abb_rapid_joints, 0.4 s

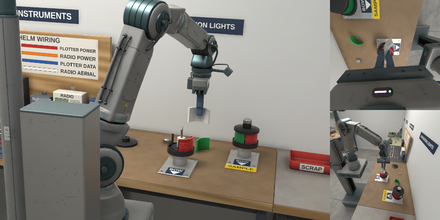R joints 56 16 35 100 -10 67 -109, 470 -212 207, 0 -1 -100, -100 -1 0, 6. Torso joints 502. Camera -878 -347 601, 94 18 -28, 20 -98 4
MoveAbsJ [56.3,15.6,35.1,99.9,-10.0,67.3,-108.9], vmax, fine, tool0;
g_MoveTo 6.2;
Set_torso [501.5];

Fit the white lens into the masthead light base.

MoveAbsJ [46.6,20.8,34.6,99.8,-13.5,63.3,-92.9], vmax, fine, tool0;
g_MoveTo 3.7;
